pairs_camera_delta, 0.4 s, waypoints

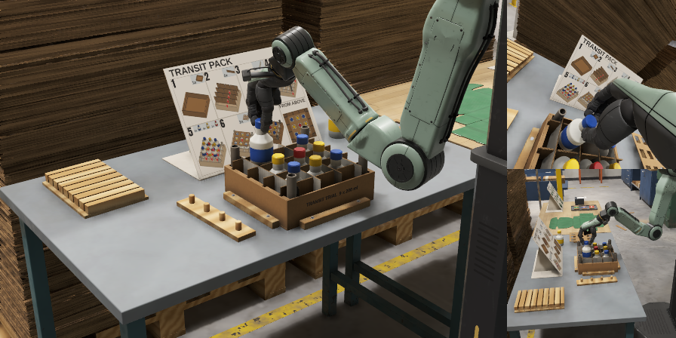R 19 -111 1760, -3 86 50, -31 -48 82, 20, tips 19 35 148, 31 75 150, 8 74 149, -13 52 67. Base. Camera 780, -2 -92 -39

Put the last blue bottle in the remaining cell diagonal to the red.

position x=+2 y=+48 z=+20 rotation rx=+0.1 ry=+0.0 rz=+0.1 grip=-15 thumb thumb_x=+2 thumb_y=+19 thumb_z=-6 index index_x=-1 index_y=-10 index_z=-3 middle middle_x=+0 middle_y=-6 middle_z=-2 ring ring_x=+0 ring_y=+0 ring_z=+1 | base forward=+0 left=+0 turn_left=+0.0
